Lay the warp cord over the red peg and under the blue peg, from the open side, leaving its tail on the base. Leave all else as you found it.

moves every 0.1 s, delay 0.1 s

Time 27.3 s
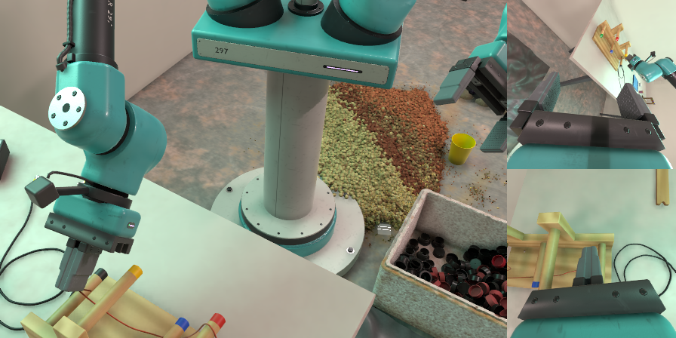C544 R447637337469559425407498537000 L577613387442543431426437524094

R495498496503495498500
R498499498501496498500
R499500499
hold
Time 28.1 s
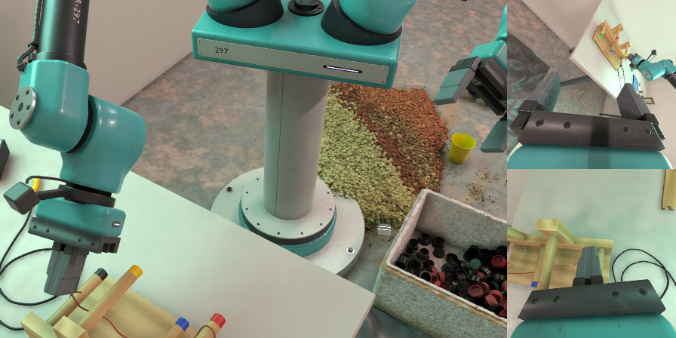C544 R445637335475562425405500531000 L577613387442543431426437524094

hold
hold
hold
hold
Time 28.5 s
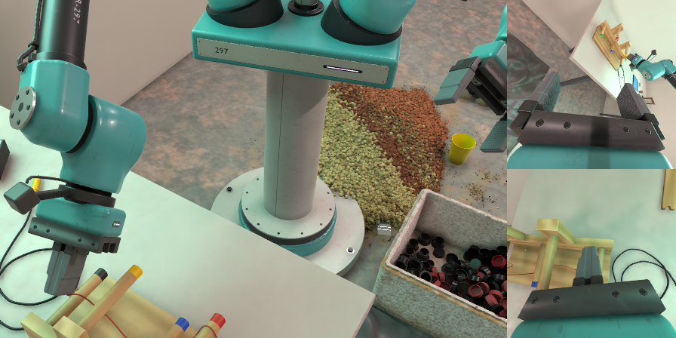C544 R445637335475562425405500531000 L577613387442543431426437524094

hold
hold
hold
hold
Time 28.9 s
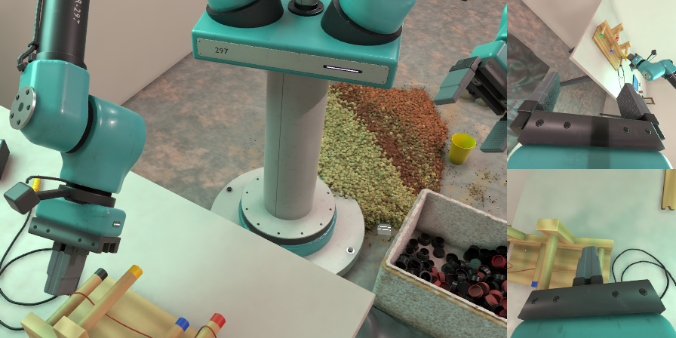C544 R445637335475562425405500531000 L577613387442543431426437524094

hold
hold
hold
hold
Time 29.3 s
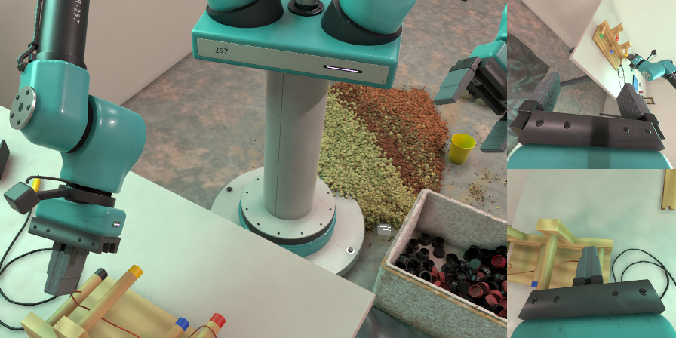C544 R445637335475562425405500531000 L577613387442543431426437524094

hold
hold
hold
hold
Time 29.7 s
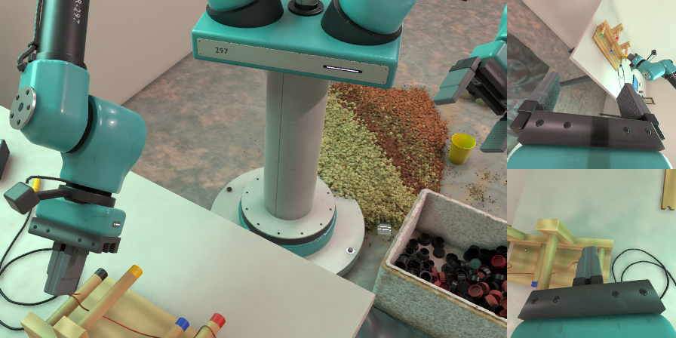C544 R445637335475562425405500531000 L577613387442543431426437524094

hold
hold
hold
hold
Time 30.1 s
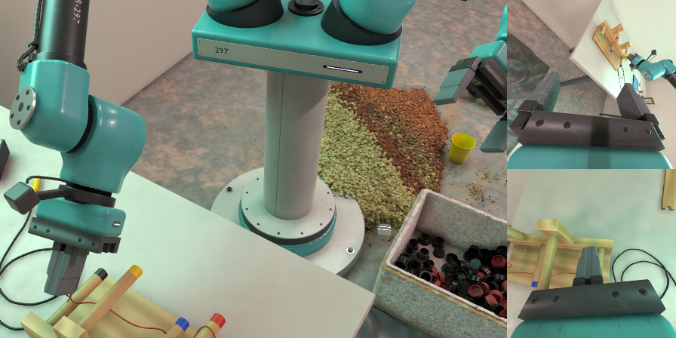C544 R445637335475562425405500531000 L577613387442543431426437524094

hold
hold
hold
hold
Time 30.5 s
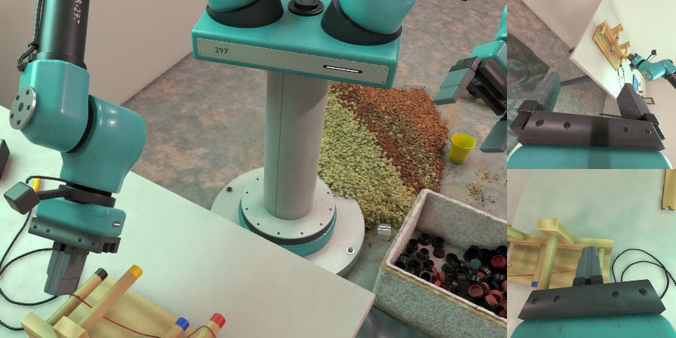C544 R445637335475562425405500531000 L577613387442543431426437524094

hold
hold
hold
hold
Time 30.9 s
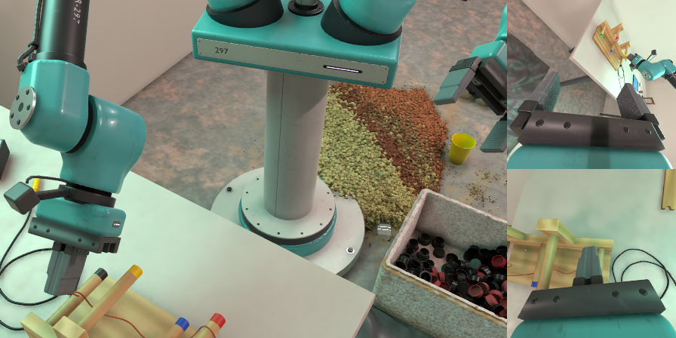C544 R445637335475562425405500531000 L577613387442543431426437524094

hold
hold
R498498500
R495496501499500501500
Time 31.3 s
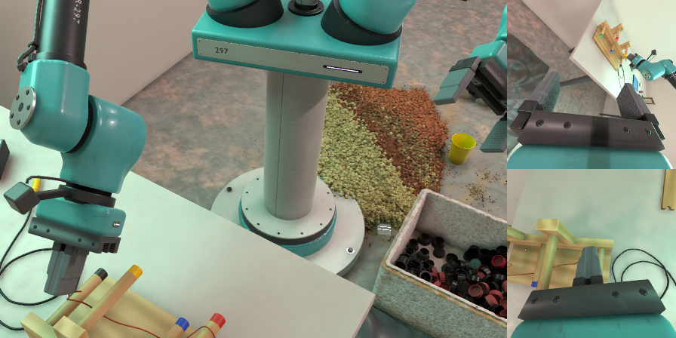C544 R445637335475562425405500531000 L577613387442543431426437524094

R492494502498501501500
R491493503
R490492503498501501500
R490493503498501501500
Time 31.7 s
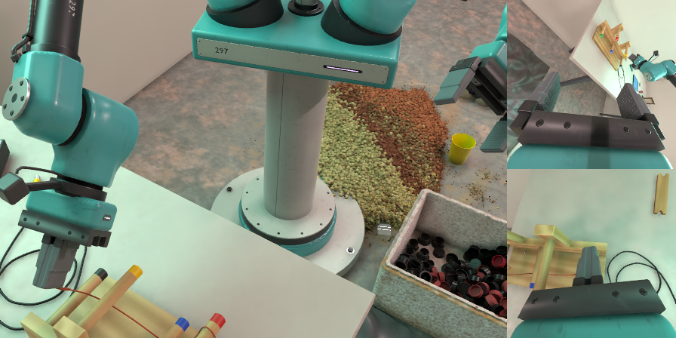C544 R441634336474560424405500532000 L577613387442543431426437524094

R493495502
R494496502499501500500
R497498501
hold
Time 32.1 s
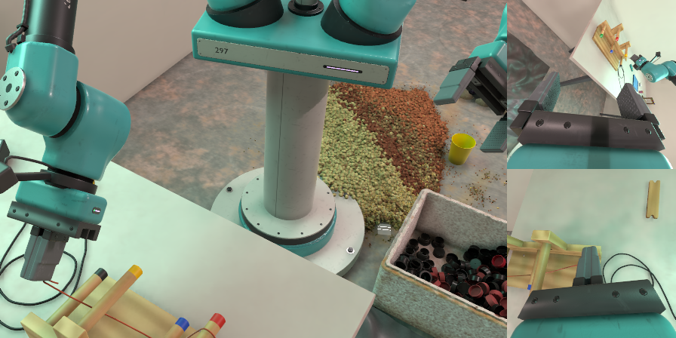C544 R438632337473558423406500533000 L577613387442543431426437524094

hold
hold
hold
hold
